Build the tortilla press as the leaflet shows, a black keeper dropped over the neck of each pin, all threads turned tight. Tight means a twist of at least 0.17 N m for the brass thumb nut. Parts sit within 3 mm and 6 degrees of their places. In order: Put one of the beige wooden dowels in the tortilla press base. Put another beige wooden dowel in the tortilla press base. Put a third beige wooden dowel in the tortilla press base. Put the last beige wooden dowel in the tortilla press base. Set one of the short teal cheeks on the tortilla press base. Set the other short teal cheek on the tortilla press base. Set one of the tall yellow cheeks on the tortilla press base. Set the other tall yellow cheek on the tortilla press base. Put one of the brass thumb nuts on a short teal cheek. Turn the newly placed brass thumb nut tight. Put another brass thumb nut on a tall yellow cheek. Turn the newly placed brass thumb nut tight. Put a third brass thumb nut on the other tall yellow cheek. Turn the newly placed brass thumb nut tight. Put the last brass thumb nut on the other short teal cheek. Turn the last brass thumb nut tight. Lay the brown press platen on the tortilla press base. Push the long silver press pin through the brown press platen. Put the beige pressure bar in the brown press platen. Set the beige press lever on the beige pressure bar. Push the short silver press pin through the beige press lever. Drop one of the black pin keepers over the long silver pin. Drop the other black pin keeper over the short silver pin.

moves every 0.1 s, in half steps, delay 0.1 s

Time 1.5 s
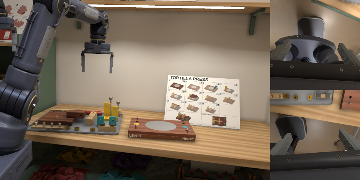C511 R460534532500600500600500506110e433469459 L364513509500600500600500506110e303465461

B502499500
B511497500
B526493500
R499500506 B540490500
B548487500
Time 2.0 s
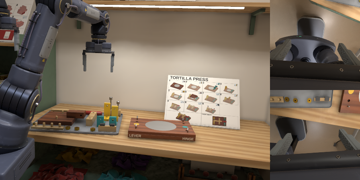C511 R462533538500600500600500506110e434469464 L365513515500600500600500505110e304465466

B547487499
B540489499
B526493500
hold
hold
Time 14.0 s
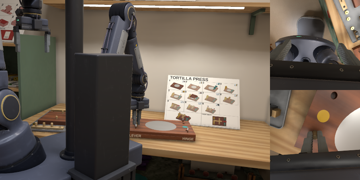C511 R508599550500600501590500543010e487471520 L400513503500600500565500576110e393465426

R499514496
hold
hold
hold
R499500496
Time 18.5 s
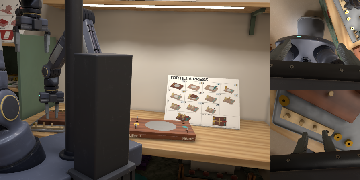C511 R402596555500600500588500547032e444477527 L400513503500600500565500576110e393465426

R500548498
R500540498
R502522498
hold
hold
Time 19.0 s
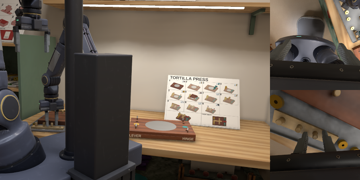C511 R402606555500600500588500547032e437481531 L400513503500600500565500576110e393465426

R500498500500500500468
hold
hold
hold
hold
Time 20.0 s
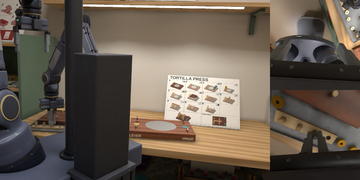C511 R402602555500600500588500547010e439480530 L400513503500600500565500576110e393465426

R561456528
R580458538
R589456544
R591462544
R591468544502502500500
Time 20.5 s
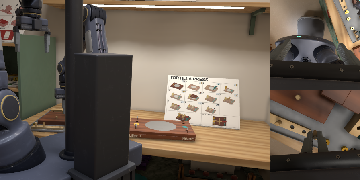C511 R420591565500600500588500547010e456474529 L400513503500600500565500576110e393465426

R594476546
R595484545500502498500
R597492541
R600496536
R603498523502502500500
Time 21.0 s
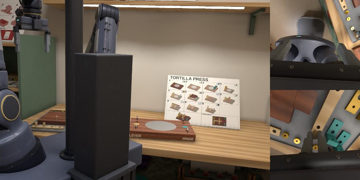C511 R446587577500600500589500546010e471472528 L400513504500600500565500576110e393465426

R604498509
R607498496
R608500487
R605502482
R606504481500502498500
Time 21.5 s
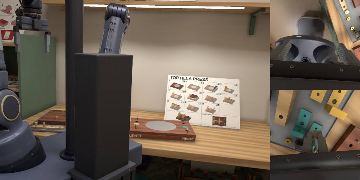C511 R474587578500600500589500545010e481471525 L400513504500600500565500576110e393465426

R608506481
R606508481
R603510482
R597512484500502500500
R565524486
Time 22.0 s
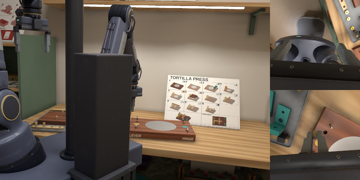C511 R503589574500600500590500544010e485472524 L400513504500600500565500576110e393465426

R533534491
R511524496
hold
R500498498
hold
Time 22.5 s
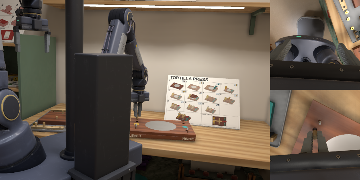C511 R510595573500600500590500543010e485475530 L400513504500600500565500576110e393465426

hold
hold
hold
R498498498
hold
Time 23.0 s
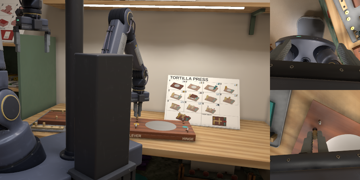C511 R510595573500600500590500543010e485475530 L400513504500600500565500576110e393465426

hold
hold
R501508496502500500500
R501518496
R501520496
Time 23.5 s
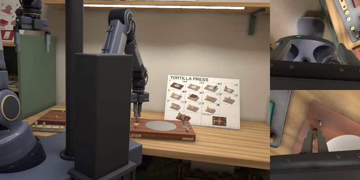C511 R509596573500600500590500544010e485475531 L400513503500600500565500576110e393465426

R502516498
R500518498
R499522496
R499514496
hold
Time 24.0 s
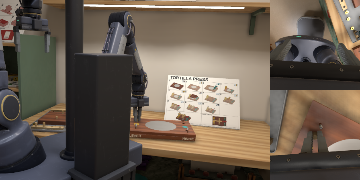C511 R510601573500600501590500543010e485478536 L400513504500600500565500576110e393465426

hold
R500500498
R500498498500500500512
hold
hold
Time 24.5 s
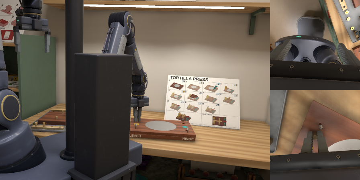C511 R510601573500600501590499543010e485478536 L400513504500600500565500576110e393465426

hold
hold
hold
R499494496500500500510
R493472497
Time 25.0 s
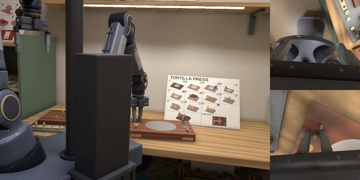C511 R509601573500600501590499543029e485478536 L400513504500600500565500576110e393465426

R484450499500502500500
R450450505498506498500
R415464512494510499500
R393480517493512497500
R391490517493514497500
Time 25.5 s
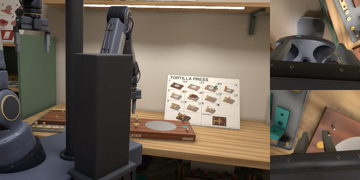C511 R496592575501600498592500539032e483473528 L400513503500600500565500576110e393465426

R388496514494514499500
R393498515494512499500
R393498515494512499500e446510524
R388498514494512499500
R391498505494512499500
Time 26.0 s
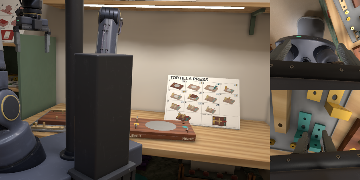C511 R467591580503600492596500528032e473474532 L400513504500600500565500576110e393466426

R391498497494514499500
R393498486494514499500
R391498476494512499500
R392498466494512499500
R397498459494512501500
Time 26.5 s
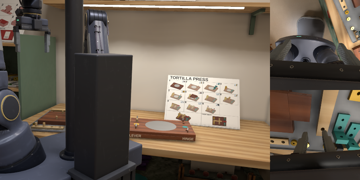C511 R437591577503599485599499516032e458477535 L400513504500600500565500576110e393466426

R396500453492512502500
R400498454494512499500
R396498453494512499500
R398498452494512501500
R400498454492512502500
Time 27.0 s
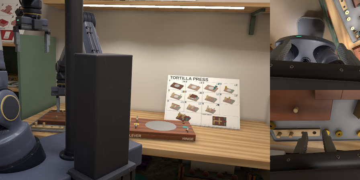C511 R410591565502598479600499505032e444479532 L400513503500600500565500576110e393466426

R405500457492512502500
R436516471496508501500
R466530483498504500500
R488522492
hold
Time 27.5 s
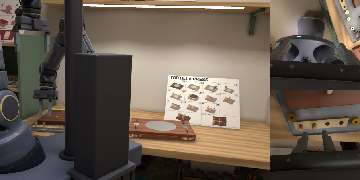C511 R392595557500597474600499497032e433484531 L400513503500600500565500576110e393466426

hold
hold
hold
hold
hold
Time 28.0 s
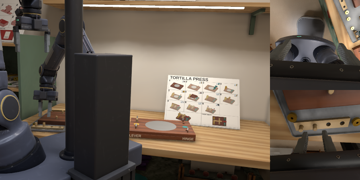C511 R392596557499597474600500497032e432485532 L400513503500600500565500576110e393466426

hold
hold
R503520495500502500500
R502542489
R499546488
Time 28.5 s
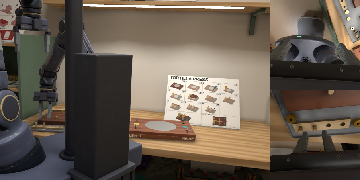C511 R392599557499597474600500496032e432485532 L400513503500600500565500576110e393466426

R499538488
R502522491
hold
hold
R500498498500500500468
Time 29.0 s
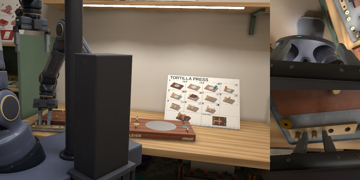C511 R392606555499597474600500496032e429489534 L400513503500600500565500576110e393466426

hold
hold
hold
hold
hold
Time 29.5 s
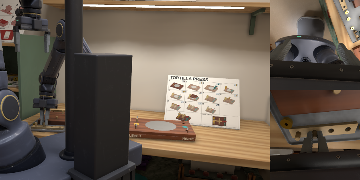C511 R392605555499597474600500496011e428489534 L400513503500600500565500576110e393466426

R502494500
R506474499
R515456501
R547454510
R578464520
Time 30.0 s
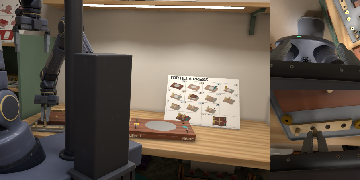C511 R394600556499597474600500496010e431486533 L400513503500600500565500576110e393466426

R600470526e559470500
R606470527
R606470527500502500500
R608470528
R608472528
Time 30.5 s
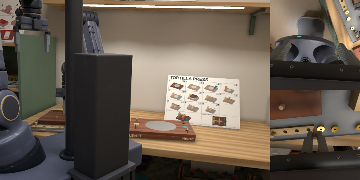C511 R421592563498597474600501495010e448478533 L400513503500600500565500576110e393466426

R606476528
R606482528
R610486528
R608492526
R608494528
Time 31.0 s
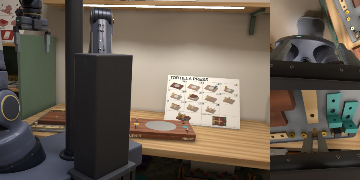C511 R450587571498597474600501495010e464475532 L400513504500600500565500576110e393466426

R612496527502502498500
R611498523
R612498517
R613498511500500500500
R611498503
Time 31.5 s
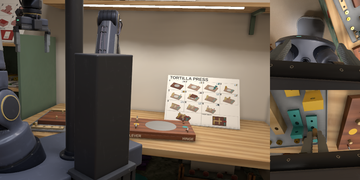C511 R480586578499597474600500494010e472476536 L400513504500600500565500576110e393466426

R616498496
R612498490
R614500486
R611500484500502500500
R612500486
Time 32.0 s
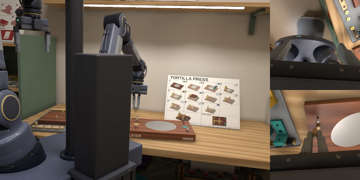C511 R510586577498597474600501494010e479479540 L400513504500600500565500576110e393466426

R612502486
R615504484502500498500
R615506484
R613506484
R614506486
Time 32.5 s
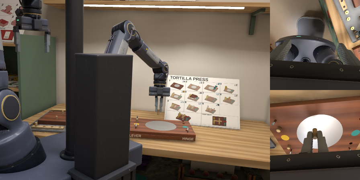C511 R541588574498597474600500493010e488487547 L400513504500600500565500576110e393466426

R611506484500502500500
R609508485
R603510486
R571522489
R541532491
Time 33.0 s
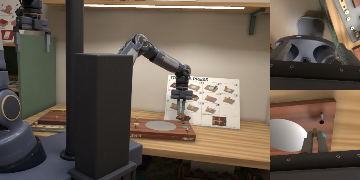C511 R569591570497596474600501492010e505502553 L400513504500600500565500576110e393466426

R514522497
hold
hold
R500500498
hold
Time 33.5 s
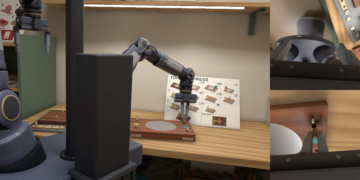C511 R572595570498597474600500492010e509506554 L400513503500600500565500576110e393466426

R498508498e496508509
R496516501502500498500
R496520501
R498516498
R500518498
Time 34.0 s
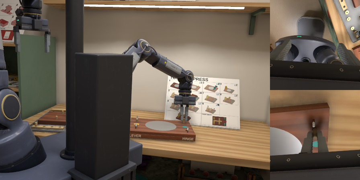C511 R572598570499597475600499492010e508508556 L400513503500600500565500576110e393465426

R500520498
R500514498
hold
hold
R500502498
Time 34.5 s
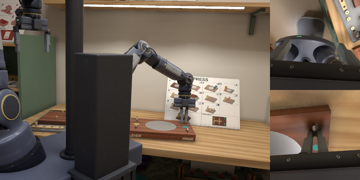C511 R572601571499597475600499492010e509510557 L400513503500600500565500576110e393465426

R500500498500500500512
hold
hold
hold
hold
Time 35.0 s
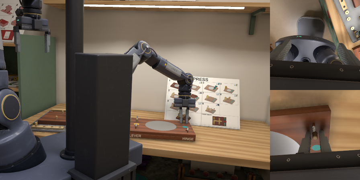C511 R572601571499597474600499492022e509510557 L400513504500600500565500576110e393465426

hold
R498494498502500500510
R497472503
R490448508500502500500
R457440509500508500500
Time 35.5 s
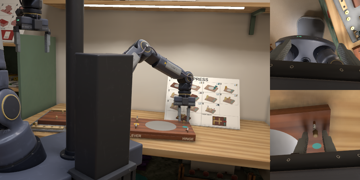C511 R572597571499597475600499492032e508508556 L400513504500600500565500576110e393465426

R424444506500512500500
R405446504500514500500
R400448503500516500500
R400450501500516502500
R402452500498516502500
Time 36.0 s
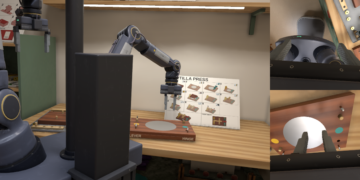C511 R550583573496597476598499480032e495492551 L400513503500600500565500576110e393465426

R400452503498516500500
R396452504498516500500
R398458501500516502500
R396466502500516502500
R394476502500516500500
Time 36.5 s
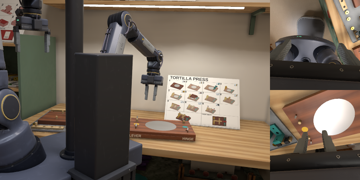C511 R523572574492597477594500466032e484478537 L400513503500600500565500576110e393465426

R391484505498516500500
R390490503498516502500
R392496503500516502500
R390498503500516502500
R390498503500516500500
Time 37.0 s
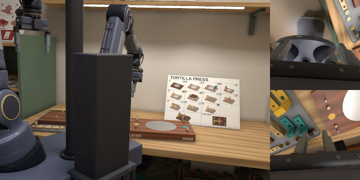C511 R494569576489597478588500453032e483471525 L400513504500600500565500576110e393465426

R390498503500516500500
R390498503500516502500
R388500503500516502500
R391498505500516502500
R388498503500516502500
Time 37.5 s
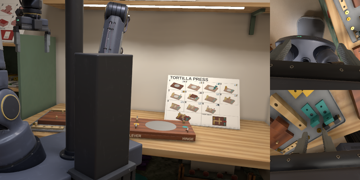C511 R464569578486597479580499440032e481470523 L400513504500600500565500576110e393465426

R390498501500516500500
R391498497500516500500
R394500492502516502500e460504506
R399512477500516502500
R402526464500516502500
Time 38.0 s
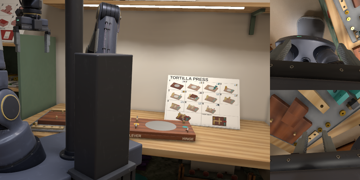C511 R435570577483597482571500429032e472471526 L400513504500600500565500576110e393465426

R403536459500516502500
R403540459500516502500
R408540462502516500500
R408542460502514500500
R408542460500514502500
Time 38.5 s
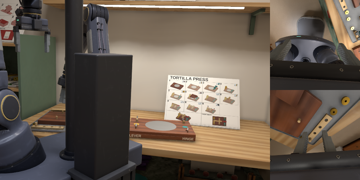C511 R409580567480597485559500419032e459473528 L400513504500600500565500576110e393465426

R408540462500516502500
R410538462500516502500
R417540465500514502500
R444542477500510500500
R473542487
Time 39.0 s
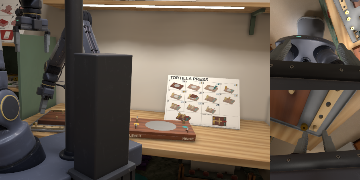C511 R386592558478597488548500412032e441478528 L400513503500600500565500576110e393465426

R492526493
R500508498500500502500
hold
hold
R497516495
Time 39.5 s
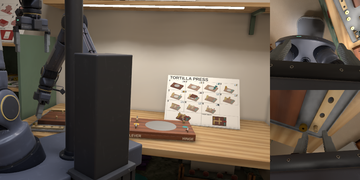C511 R384596557478597488547500412032e436481529 L400513503500600500565500576110e393465426

R492532490
R492540490
R492532493
R497518497500500502500
hold
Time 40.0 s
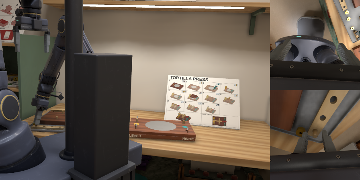C511 R382604556478597488547500412032e431485531 L400513503500600500565500576110e393465426

hold
R501498496500500500468
hold
hold
hold
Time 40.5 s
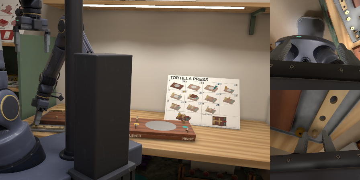C511 R382605556477597488547500412024e431485532 L400513503500600500565500576110e393465426

hold
hold
R502494500
R504476499
R511456502502498500500
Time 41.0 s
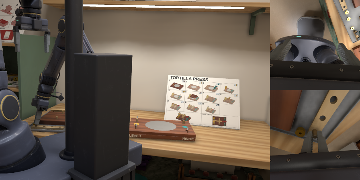C511 R382604556477597488547500412010e431485532 L400513503500600500565500576110e393465426

R541456510502494500500
R574466519500488500500
R593474525498486500500
R600474528500486500500
R602474527500484498500
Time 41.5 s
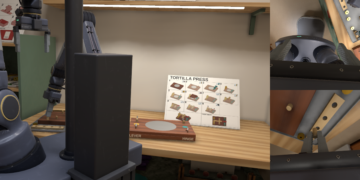C511 R398595560478596486554501416010e444479531 L400513503500600500565500576110e393465426

R606472527500484498500
R604474527500484498500
R604474527500484500500
R604478529500484500500
R604482527500484498500
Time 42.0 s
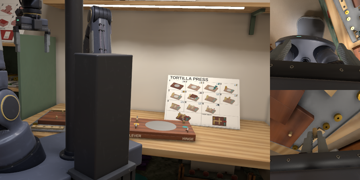C511 R425588568480596483566501425010e462474531 L400513503500600500565500576110e393465426

R604486529500484498500
R606490528500484500500
R606494528500484500500
R604496527502484498500
R607498524502484498500
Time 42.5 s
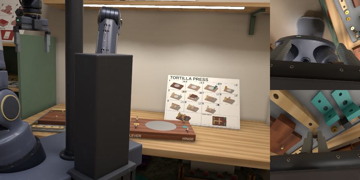C511 R454585577483596480576501436010e472474532 L400513504500600500565500576110e393465426

R607500520500484500500
R610500509500484500500
R608500497500484498500
R609498483502484498500
R606498471502484500500
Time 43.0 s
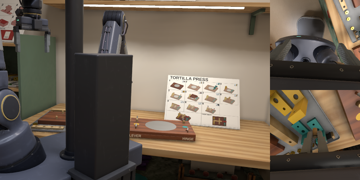C511 R483586580486597478585500448010e478476535 L400513504500600500565500576110e393465426

R604498459500484500500
R601498454500484500500
R602498452500484498500
R598500452500484498500
R598502452500484500500
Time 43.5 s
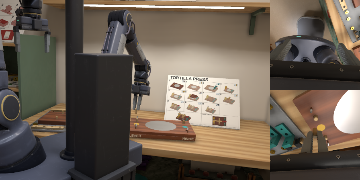C511 R510585569490597477592500461010e484476534 L400513503500600500565500576110e393465426

R600502452500484500500
R600504452500484498500
R600504452500484498500
R598504452500484498500
R600506452500484500500
